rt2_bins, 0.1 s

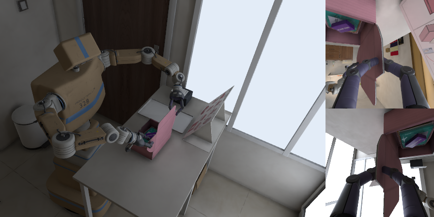R 549 -104 189, 49 62 -62, -78 62 0, 0, tips 0 -4 144, 0 10 145. L 595 179 188, 27 -80 -53, 95 32 -1, 0, tips 0 5 144, 0 -8 146. Base. Camera 844 -1014 1297, -20 72 -66, 93 35 10

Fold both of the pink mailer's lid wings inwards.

0 126 128 128 128 128 124 255 128 128 128 128 128 128 126 128 128 128 128 132 255 128 128 128 128 128 128 128 128 128
